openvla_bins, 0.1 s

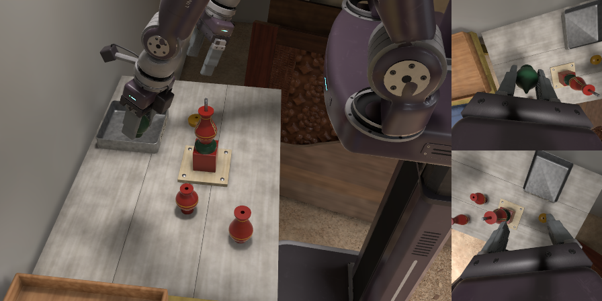R -63 -221 1120, -37 76 54, -43 -65 63, 78. L -175 -51 906, -34 62 71, 49 -53 69, 40. Base. Camera 889, 4 -72 -70

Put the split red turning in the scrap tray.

131 140 116 128 116 121 211 128 128 128 128 128 128 82 128 128 128
